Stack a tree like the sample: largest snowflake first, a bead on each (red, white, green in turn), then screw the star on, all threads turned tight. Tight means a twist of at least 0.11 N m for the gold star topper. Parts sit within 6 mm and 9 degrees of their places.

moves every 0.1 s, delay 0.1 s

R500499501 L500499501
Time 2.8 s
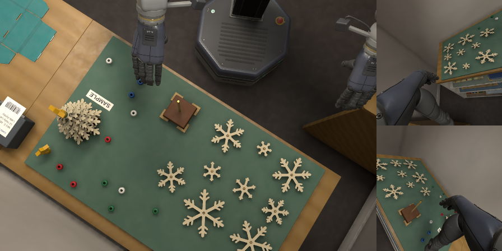C583 R484712320500600500484500401096t515488623i521606624m504606625r487607622l472604602e454708397 L609725306500600500516500599096t515512623i521394624m504394625r487393622l472396602e680710352

Lm500502500
L501500501i498500500m500519499r500511501l500502501
Li496500500m500544485r500542494l502524507
Li495500500m501555462r502563467l506554496
Lm502541456r503551448l507561468
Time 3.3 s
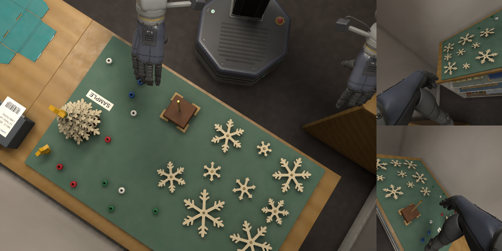C583 R484712319500600500484500401096t515488623i521606624m504606625r487607622l472604602e454708397 L609725306500600500516500599086t515512623i518395624m504428617r487423620l473411608e680710352

Li498500500m502517469r502523457l505538455
Ll501510466
Lm500501494l500499484
Lm500500496r500500498
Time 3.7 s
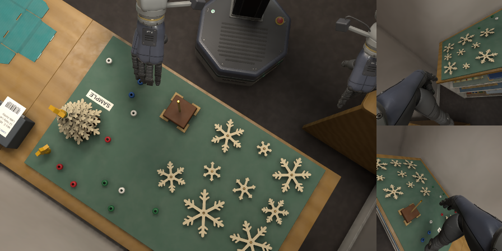C583 R484712320500600500484500401096t515488623i521606624m504606625r487607622l472604602e454708397 L609725306500600500516500599072t515512623i515395624m506456578r490461571l478461565e680710352

Rm500498500 Lr500499496l501500496
Ri498500500m500481499r500489501l500498501 Lr500500498
Ri496500500m500456485r500458494l502476507 Lr500500498
Ri495500500m502445462r502437467l506446496 Lr500500499
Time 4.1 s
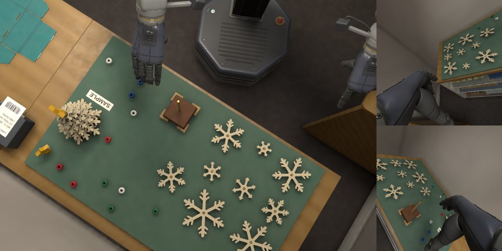C583 R484712319500600500484500401096t515488623i520606624m504594625r487599622l472602603e454708397 L609725306500600500516500599072t515512623i515394624m506456575r490460568l479461560e680710352

Rm502459456r503450448l507439468
Ri498500500m502483469r502477457l505462455
Rl501489465
Rm500499494l500500486
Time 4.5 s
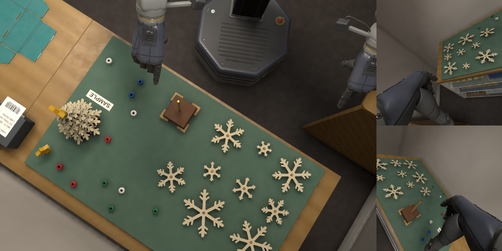C583 R484712320500600500484500401071t515488623i516605624m506544579r490540572l479538570e454708397 L609725306500600500516500599072t515512623i515394624m506456575r490460567l479461559e680710352

Rt500501500i500499500m500500496r500501495l500501494
R502499503500499499500t500509501i500491501
R504499506499497498500t500513501i500489501
R506499511499495496500t500515501i500485501
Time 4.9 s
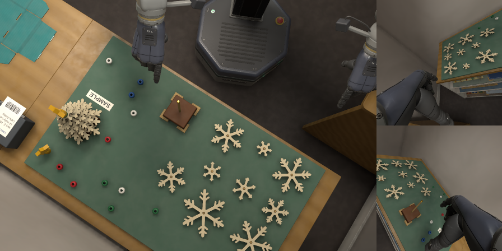C583 R485712320501600500485500401063t515493624i516599625m506544575r490540567l478539560e454708397 L609725306500600500516500599072t515512623i515394624m506456575r490460567l479461559e680710352

R509498516499492493500t500513500i500486500
R512498520498489490500t500513500i500487500
R513498522498487489500t500504500i500498500
R513498522499487489500t500516499i500487499m500500498r500500498l501500498
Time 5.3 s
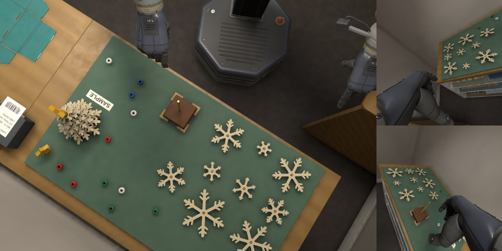C583 R489711327513599498499498400038t515510624i516582625m506544575r490540566l478539560e454714401 L609725306500600500516500599072t515512623i515394624m506456575r490460567l479461559e680710352

R513498522500487489500t500503500i500496500m500500499r500500499l501500499
R514498521501487489500t500503500e500510511
R513498520502488490500t501510499i501490499e497503515
R511499517502489491500t500499500i500501500m500500501r500500501l500500501e499504510
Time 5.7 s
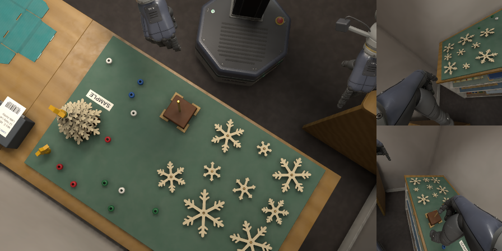C583 R496710336529596502518497402029t515516624i516577625m506544574r490540565l479539559e455721406 L609725306500600500516500599072t515512623i515394624m506456575r490460567l479461559e680710352

R509499515501491492500e502507504
R508499512501493494500t499494501i499506501
R506499509501494496500
R505499507501496497500
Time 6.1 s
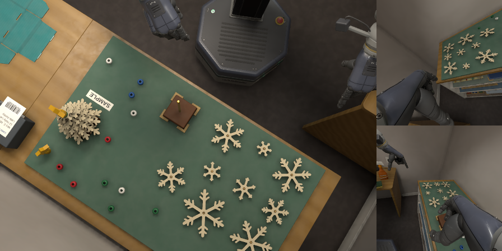C583 R500710342538592508530496405030t515516625i515578626m506544574r490540566l479539560e455723409 L609725306500600500516500599072t515512623i515394624m506456575r490460567l479461559e680710352

R504499505501497497500
R502499503
R501499502
hold
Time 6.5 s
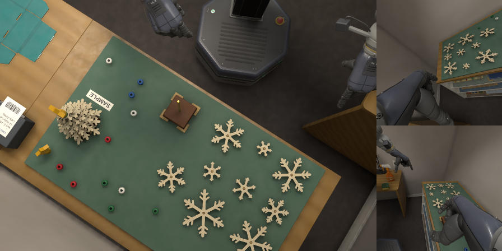C583 R501710344541591511534496406030t515516625i515578626m506544574r490540566l479539560e455725408 L609725306500600500516500599072t515512623i515394624m506456575r490460567l479461559e680710352

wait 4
R501499502
hold
hold
hold
B503499497
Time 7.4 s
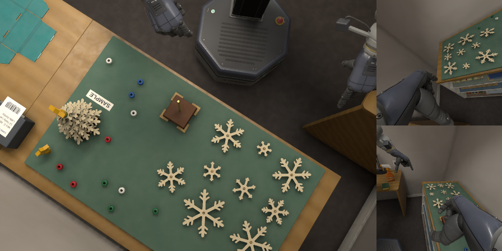C583 R502709344541591511534496406030t515516625i515578626m506544574r490540566l479539560e455725409 L609725306500600500516500599072t515512623i515394624m506456575r490460567l479461559e680710352

B511496490
B522491481
B533486472
L496501497 B541482465
